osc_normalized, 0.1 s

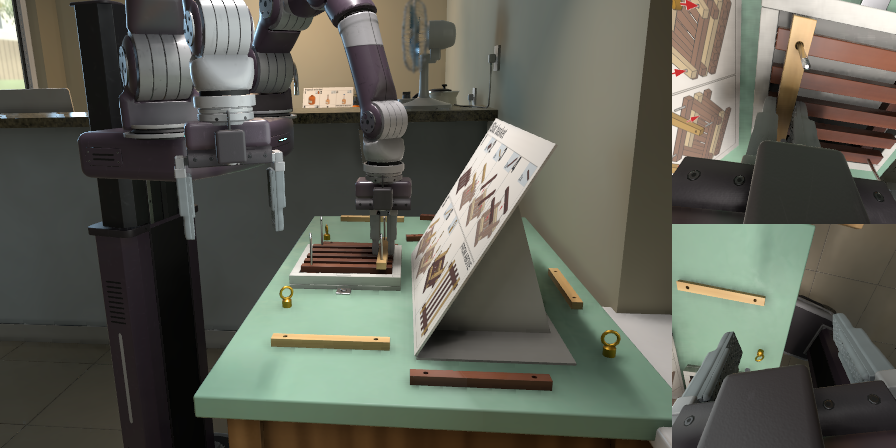R 304 -399 174, 1 0 -100, -82 -57 -1, 94. L 392 -39 47, -1 1 -100, -98 -21 0, 17. Base. Camera 647 -975 338, -34 91 -25, 94 34 -2

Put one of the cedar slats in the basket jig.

[0.000, 0.000, 0.000, 0.000, 0.000, 0.000, -1.00, 0.000, 0.000, 0.000, 0.000, 0.000, 0.000, 0.24, 0.000, 0.000, 0.000]
